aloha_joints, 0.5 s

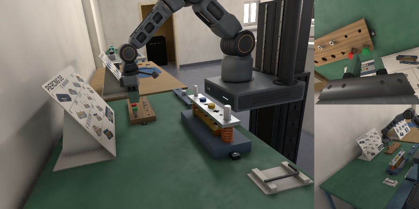R joints -6 39 92 0 49 16, 558 54 112, 0 0 -100, 16 99 0, 34. Torso joints 569. Base. Camera 592 870 371, -14 -93 -34, -98 19 -11
[-0.108, 0.678, 1.610, 0.001, 0.856, 0.273, 0.36, 0.569, 0.000, 0.000, 0.000]

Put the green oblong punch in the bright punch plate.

[-0.100, 0.725, 1.593, -0.003, 0.820, 0.267, 0.36, 0.569, 0.000, 0.000, 0.000]
